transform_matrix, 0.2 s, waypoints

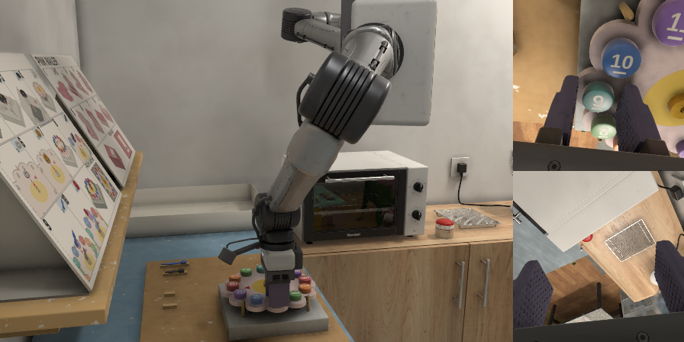R 48 -622 488, 0 0 -100, 0 -100 0, 94. L 192 415 89, 0 0 -100, 38 -93 0, 36. Base. Camera -22 1325 542, 26 -94 -21, -96 -27 -1
right matrix: 1.000 0.000 0.000 0.048 0.000 -1.000 0.000 -0.622 0.000 0.000 -1.000 0.488; gripper: 0.094
left matrix: 0.926 0.379 0.000 0.192 0.379 -0.926 0.000 0.415 0.000 0.000 -1.000 0.089; gripper: 0.036
base: 0.000 0.000 0.000

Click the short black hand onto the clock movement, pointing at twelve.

left matrix: 0.926 0.379 0.001 0.199 0.379 -0.926 0.000 0.409 0.000 0.000 -1.000 0.104
